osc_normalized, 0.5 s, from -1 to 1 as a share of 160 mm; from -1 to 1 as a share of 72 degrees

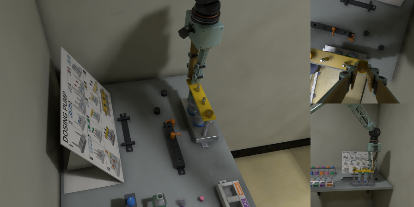R 310 -809 168, 0 -1 -100, 10 -100 1, 27. Base. Camera 658 -42 885, -18 -66 -73, -98 22 4

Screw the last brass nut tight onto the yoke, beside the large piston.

[0.000, 0.003, 0.000, 0.004, 0.001, -0.144, 0.81, 0.000, 0.000, 0.000]
